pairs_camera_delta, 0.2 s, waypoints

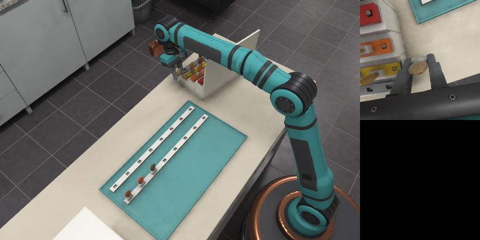R -8 -201 1353, 19 73 66, -73 55 -40, 25. Base. Camera 1096, 0 -58 -81

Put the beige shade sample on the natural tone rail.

position x=+11 y=-51 z=+37 rotation rx=+0.0 ry=+0.6 rz=+0.8 grip=-8 | base forward=+0 left=+0 turn_left=+0.0
